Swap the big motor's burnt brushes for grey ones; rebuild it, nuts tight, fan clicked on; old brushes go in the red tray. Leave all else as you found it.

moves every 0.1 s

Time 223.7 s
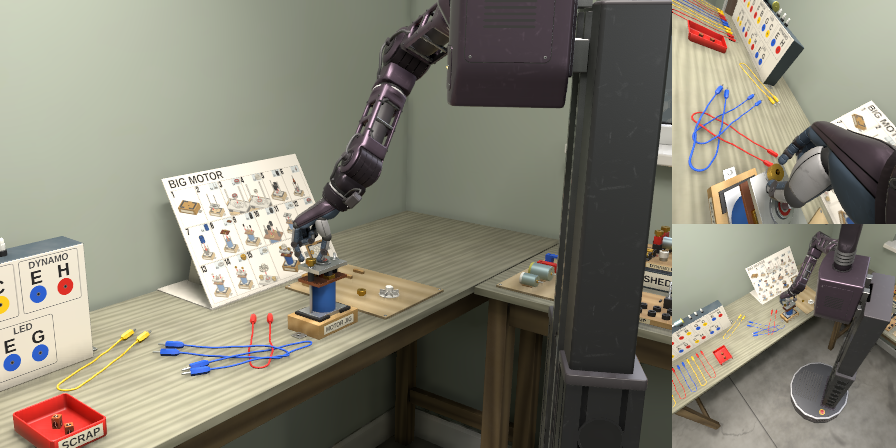C515 R486610600500600500400500500014t513520604i513557605m505537555r492534549l482534544e535516634

R500498499500437500500m500499506
R500499499500436500500m500500505
R501499499500436500500m500500502r500500502l500500501
R501500500500437500500m500500502l500500501
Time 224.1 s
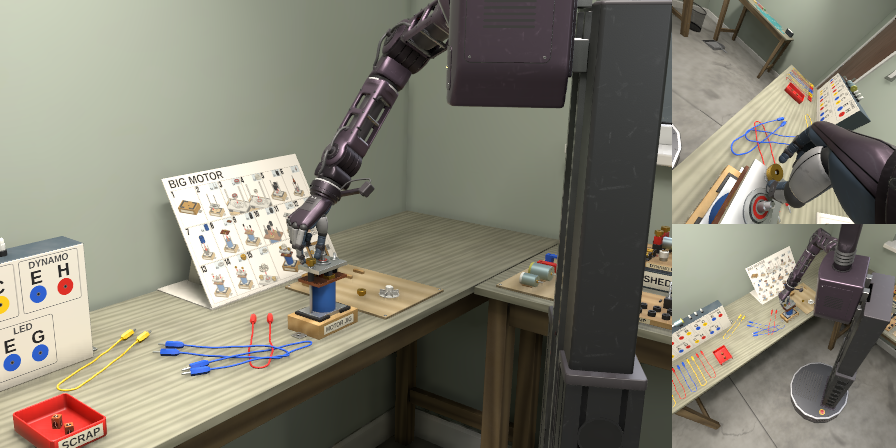C515 R486610600500600500437500422015t513520604i513558605m505536561r492534553l482534547e535512636

R501500500500437500500m500501501r500500502l500500501
R500499499500438500500m500501501r500500502l500500501
R500499498501437499500l500500501
R500499498501438499500l501499502
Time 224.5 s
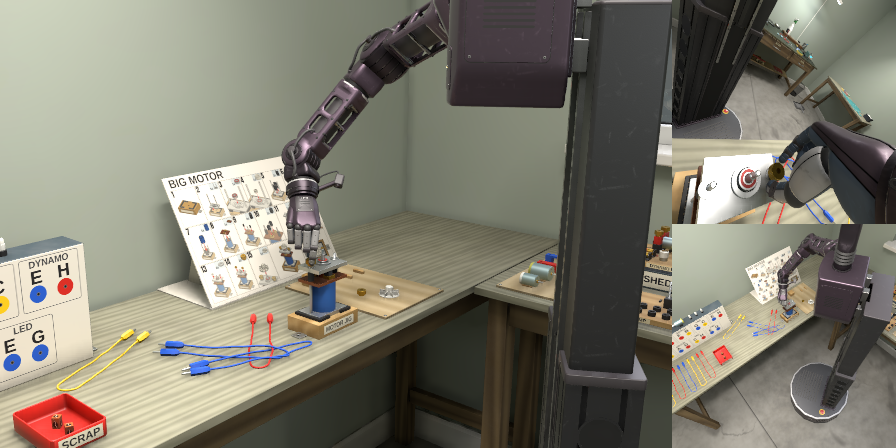C515 R487610600499600500510500400015t513520604i513558605m505537562r492534555l481533548e524516629

R500499499501438499500
R500500499500437500500
R500500498501437500500e464500469
R500499498501437500500
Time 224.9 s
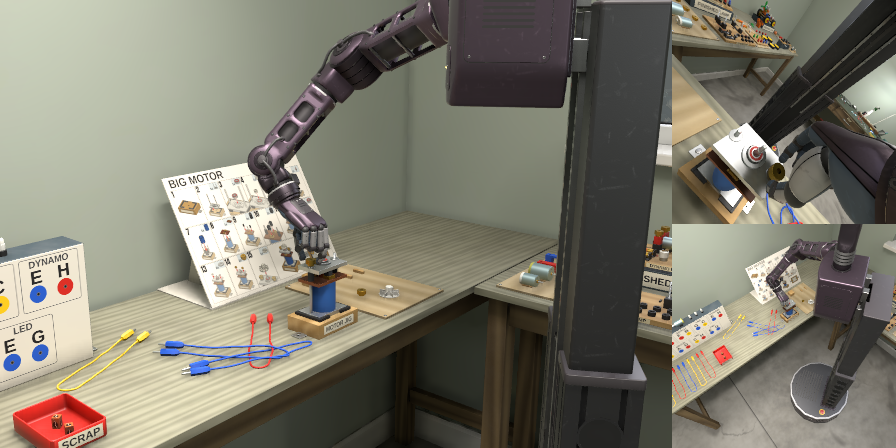C515 R487610600500600500589500454015t513520604i513558605m505537562r492534555l482532550e509518618

R500499499501437500500
R500499499501438500500
R501500499501438500500
R501501498501438500500
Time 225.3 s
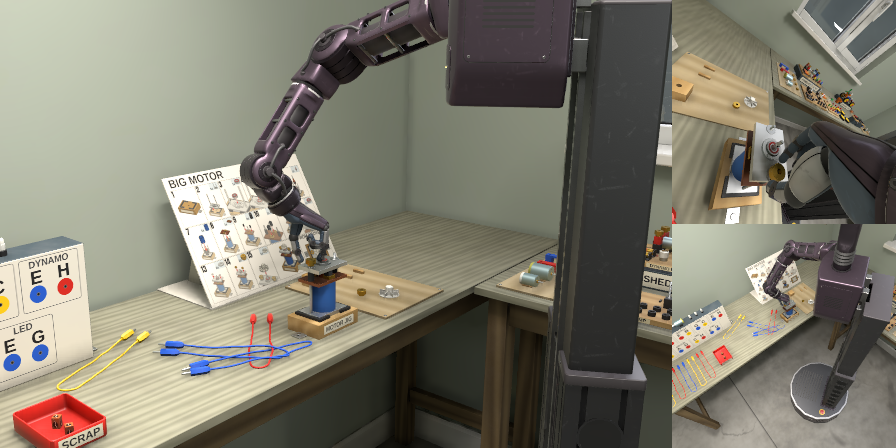C515 R486610601500600500591500541015t513520604i513558605m505537562r492534555l482532550e501515610

R501502498501438500500t500505501i500496500
R500503498500439500500t500509501
R500503499500443500500t500504500i500495500e499497500
R501502499500463500500i500495500
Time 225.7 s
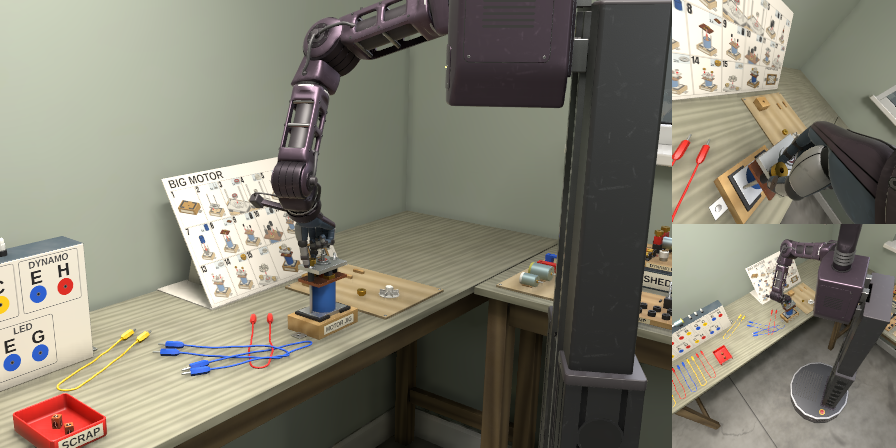C515 R486612600500600500531500595009t513525605i513555606m505537562r492534555l482532550e497512607

R502501499t500504499i500496499
Rt500510498i501493498m500500498r500500498l500501499
Rt500515496i501490496m500500497l500500498
Rt500510497i501493498r500500497
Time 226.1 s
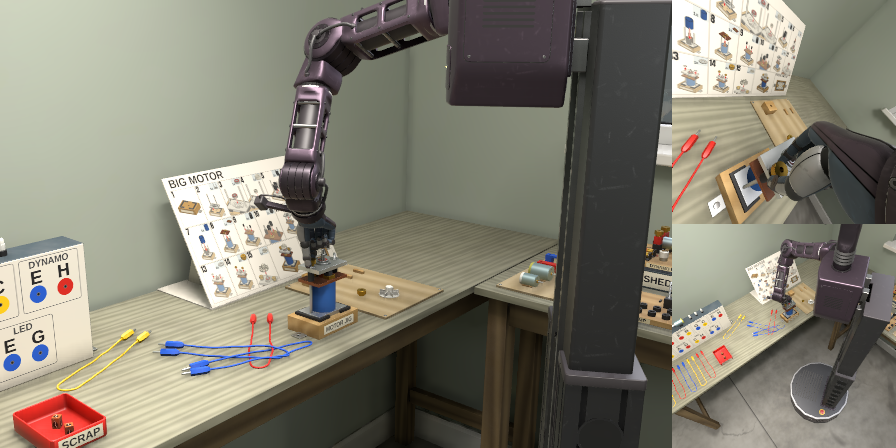C515 R486612600500600500527500596007t513526605i513554605m505537560r492534554l482533548e498512607

R500499499500513501500m500500497l501500498
R501499500500537501500t499506498i501494498r500500498l501501498
R501500500500555500500t500505499i501495499m500500497r500500498
R501500500500562499500t501506499l500500498
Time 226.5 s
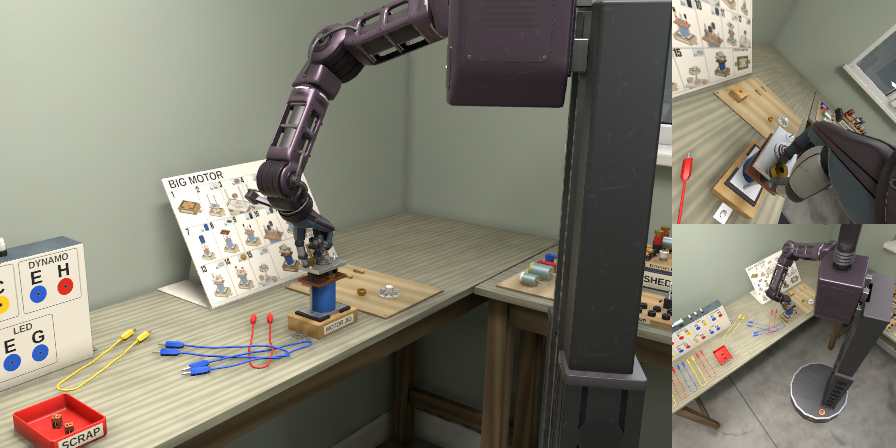C515 R486612600500600500573500568008t512525605i513554605m506537557r492534551l483534546e499514608

R501499499500562500500t502509498i501494499m500500498r500501498l500500498
R501499499500561500500i500493498m500500498
R501500499500562500500t503510497i501491497r500501498l500501499
R501500499499562501500t503511497i501490497m500501498l500501499
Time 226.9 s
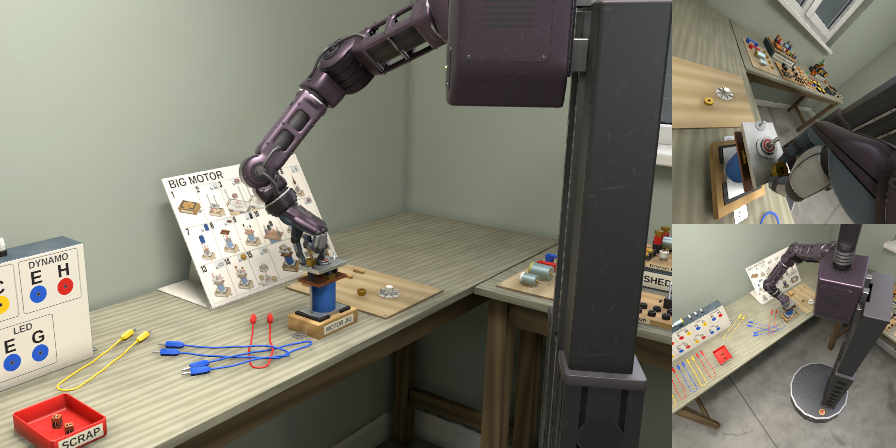C515 R486612601500600500599500486007t512526604i513554605m506537554r492535549l482534544e505520612

R501500498500562501500t503512496i502489496r500501498
R501500498500562500500l500501499
R501500498499562500500e530498527
R501499499499561501500i501490497r499501499
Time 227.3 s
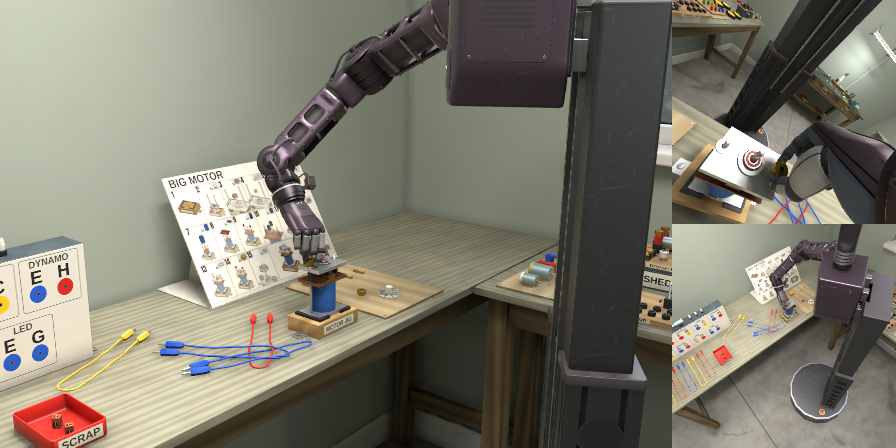C515 R486612600500600500552500414007t513526604i514554605m506538553r492535547l482535543e515521621

R501499499500561501500
R501499498500562501500
R501499498499562501500
R500499498499562501500
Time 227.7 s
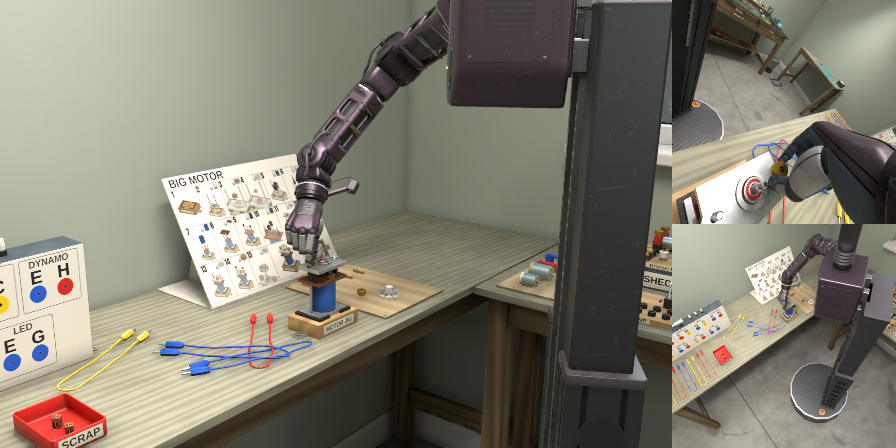C515 R487612601500600500467500406007t513526604i514554605m506538553r491536547l482535543e531518632

R500499498500562500500
R499499497499562500500
R498499497499563501500e499492502
R498499498500562501500
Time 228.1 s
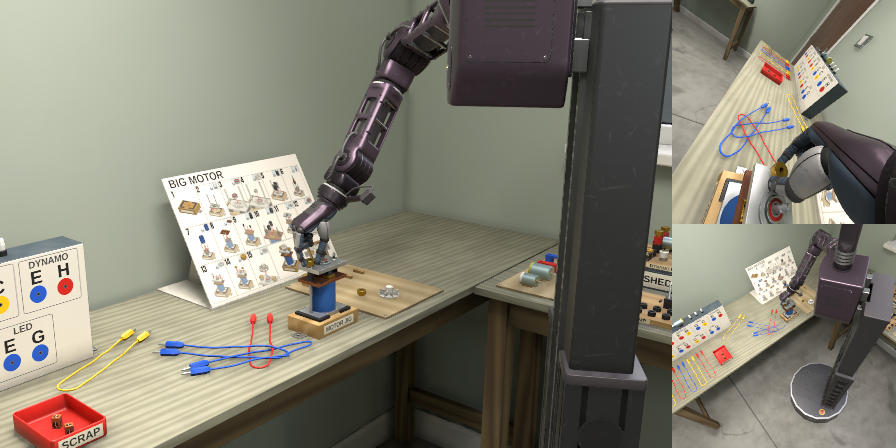C515 R487612600500600499406500466008t513525604i514553605m506538553r491536547l482535543e535513635

R500500500501562500500
R499500499501562500500
R499500499501563500500
R500500500501562500500e482525481
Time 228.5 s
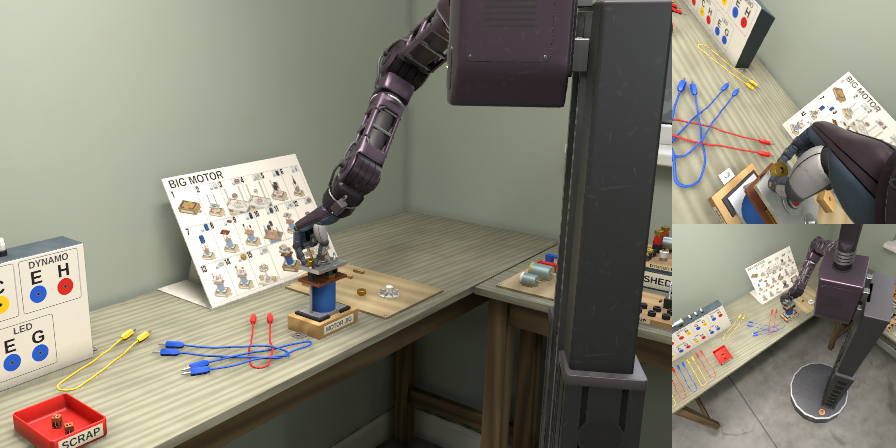C515 R487612600500600500415500552008t513526604i514553605m506538553r491536547l482535543e533521632

R500499500501549500500
R500499499501525500500e487508490
R500499499t501506499i500495499
Rt500499500i500499500
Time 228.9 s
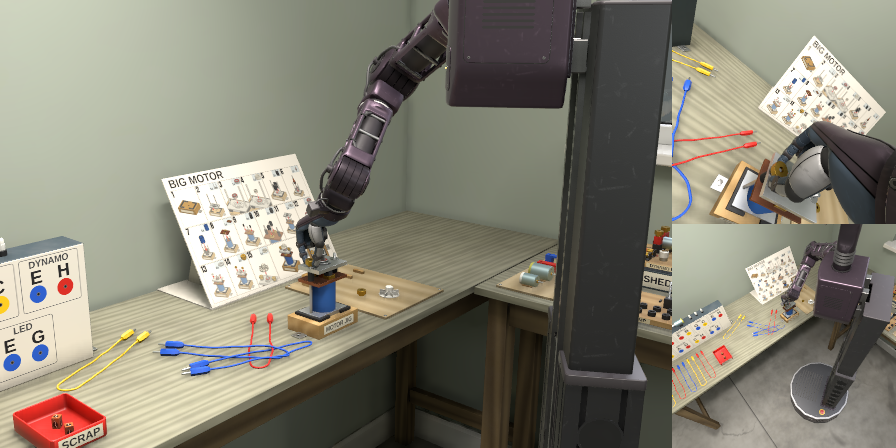C515 R487612600500600500436500577008t513525604i513554605m506538553r491536547l482535543e528525627

R500497500500487500500t500498500i500502500
R499496500500464500500t500497500i500503500
R499495500500445500500e518474520
R501496499500438500500i500501500e517472519
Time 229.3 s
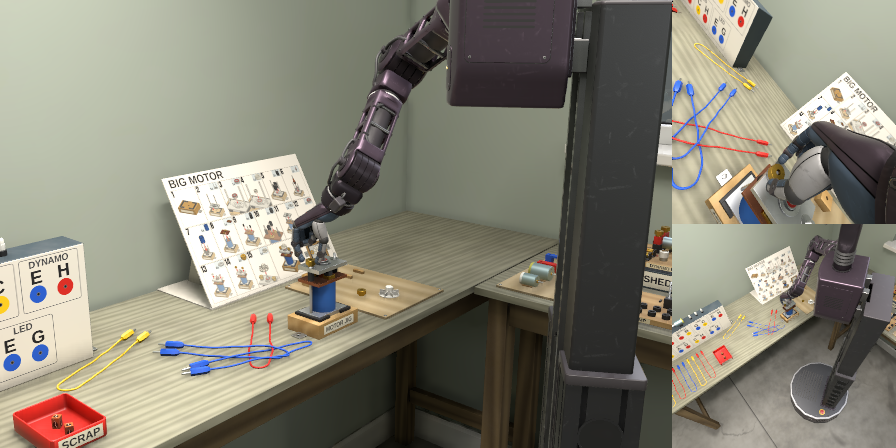C515 R486611601500600500406500533013t513522605i513557605m506538553r491536547l482535543e532520632

R501497499500437500500e513476514
R500498498500437501500
R500499498500436500500t500499500i500501500m500499504r500498502l500498502
R501500499500436500500m500499505r500498503
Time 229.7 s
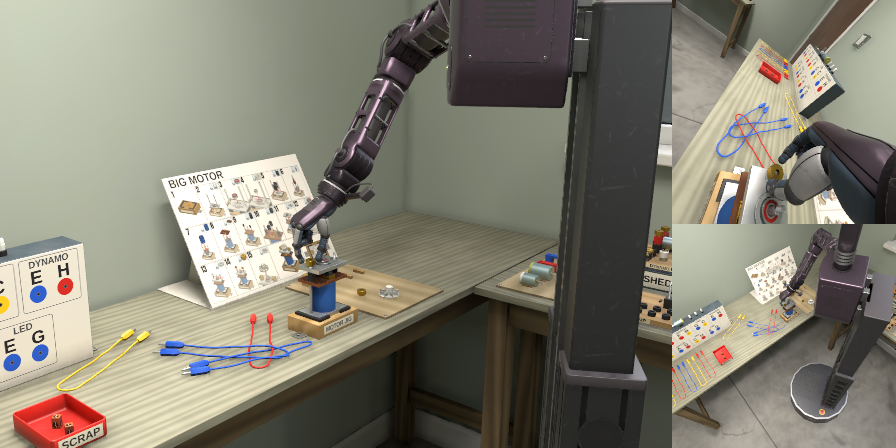C515 R486610600500600500415500448013t513521604i513557605m506537555r491535548l482534544e536512636

R501499500500437500500t500499500r500498503l500499502
R501500500501437499500t500499500m500500503r500500504l501499502
R501500499501437499500m500500503l501499502
R500500498500438499500i499501500m500500503r500500503l501499502
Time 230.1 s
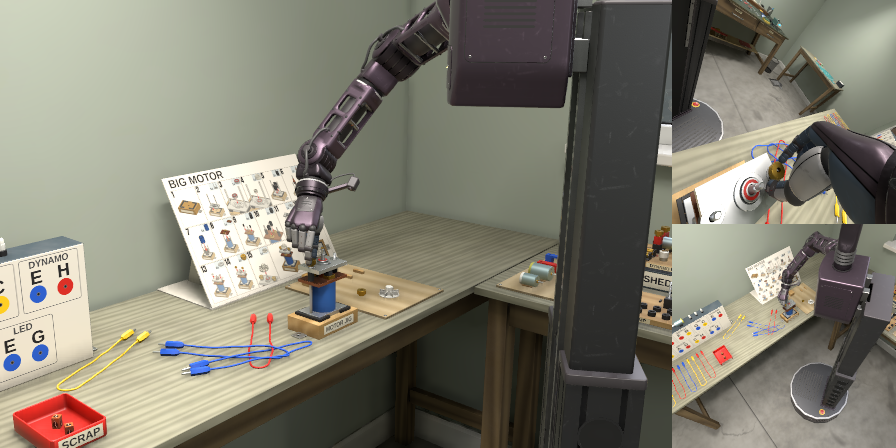C515 R487610601500600501477501403014t513521604i513558605m506537559r491534552l482533547e530515632

R499499498500438500500m500500503
R499499498500437500500r500500502l500500501
R500499499501438500500r500500502l500500501
R500499499501438500500l500500501
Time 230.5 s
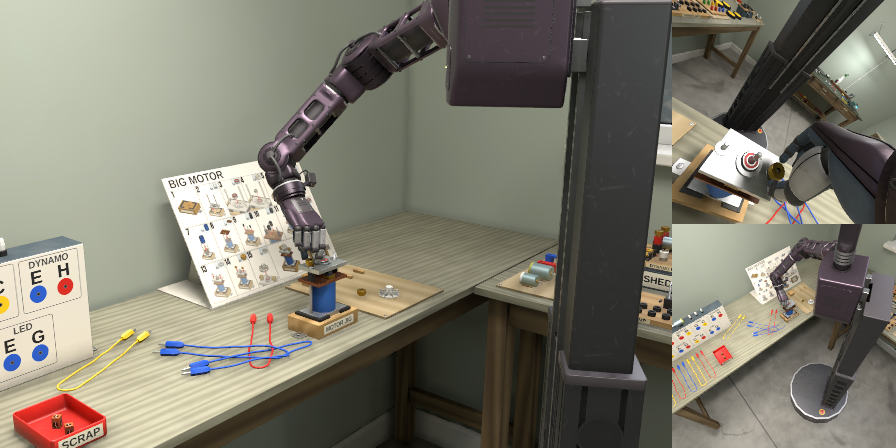C515 R487610601499600500569500427015t513520604i513559605m506537562r491534555l482532548e515519622

R500500498501438499500l500500501
R500500498501437499500
R500500498501437500500l500500501
R500499498501437500500
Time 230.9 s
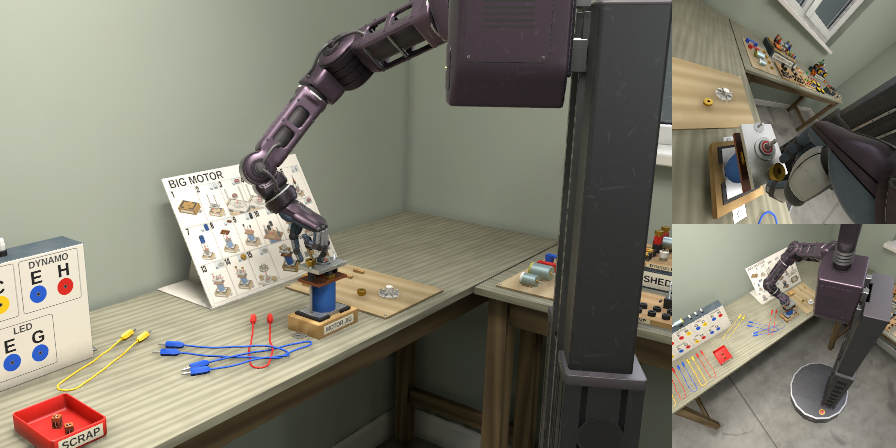C515 R486610601500600500600500508015t513520604i513559605m506537562r491534555l482532549e504518613

R501500498501438500500l501501501e483488486
R501502498500438500500
R501503499500438500500t500505500i500495500
R500503499500439500500
